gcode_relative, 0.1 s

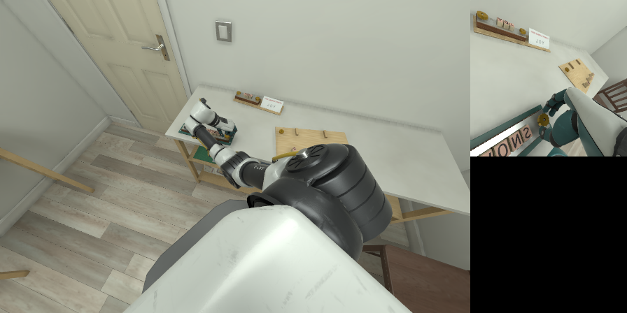R 472 -386 49, 0 1 -100, -45 -89 -1, 28, tips 15 26 124, 24 68 125, 6 68 125, -10 43 56, -22 42 51. Base. Head -43 58. Camera 45 -50 708, 38 -35 -85, -68 -73 0

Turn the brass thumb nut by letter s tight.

G91 G1 X0.3 Y-0.5 Z0.4 A-0.2 B0.1 C12.8 S29.0
M100 (ring) 0.0 -1.1 3.1
M100 (little) 0.2 -1.5 2.9
